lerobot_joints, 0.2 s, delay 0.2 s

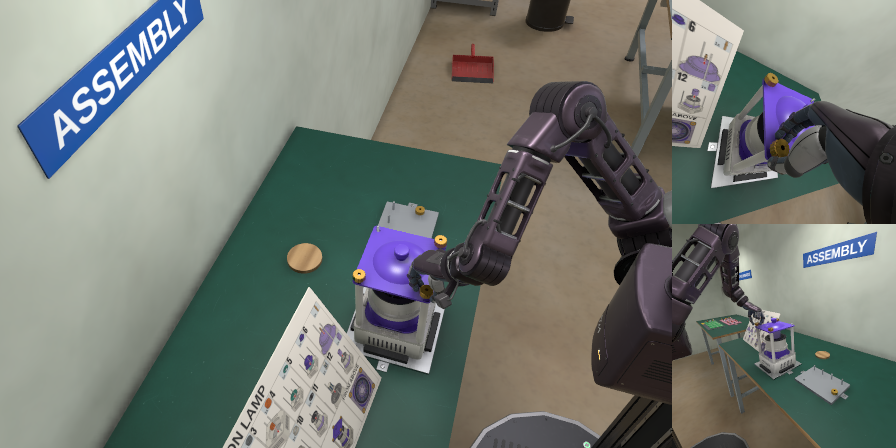R joints 142 5 -128 118 98 -68 130, 434 -9 257, 0 -1 -100, 84 -55 0, 26, tips 12 19 104, 20 56 105, 5 58 106, -8 36 47, -18 35 43. Torso joints 647. Base. Camera 371 609 1124, 24 -62 -74, -95 -32 -3
{"j1.pos": 141.9, "j2.pos": 4.6, "j3.pos": -128.3, "j4.pos": 117.6, "j5.pos": 98.1, "j6.pos": -68.2, "j7.pos": 129.9, "grip.pos": 32, "thumb_x.pos": 11.8, "thumb_y.pos": 18.9, "thumb_z.pos": 104.5, "index_x.pos": 20.2, "index_y.pos": 56.1, "index_z.pos": 105.1, "middle_x.pos": 5.3, "middle_y.pos": 58.0, "middle_z.pos": 105.7, "ring_x.pos": -8.4, "ring_y.pos": 36.3, "ring_z.pos": 46.9, "little_x.pos": -18.1, "little_y.pos": 34.8, "little_z.pos": 42.5, "t1.pos": 647.2, "forward.pos": 0.0, "left.pos": 0.0, "turn_left.pos": 0.0}

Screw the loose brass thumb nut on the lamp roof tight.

{"j1.pos": 135.4, "j2.pos": 26.1, "j3.pos": -123.7, "j4.pos": 127.6, "j5.pos": 76.0, "j6.pos": -51.2, "j7.pos": 88.6, "grip.pos": 38, "thumb_x.pos": 12.0, "thumb_y.pos": 16.9, "thumb_z.pos": 104.5, "index_x.pos": 20.2, "index_y.pos": 61.0, "index_z.pos": 105.1, "middle_x.pos": 5.3, "middle_y.pos": 61.8, "middle_z.pos": 105.6, "ring_x.pos": -8.3, "ring_y.pos": 33.7, "ring_z.pos": 54.1, "little_x.pos": -17.2, "little_y.pos": 32.5, "little_z.pos": 48.5, "t1.pos": 647.2, "forward.pos": 0.1, "left.pos": 0.1, "turn_left.pos": 0.0}
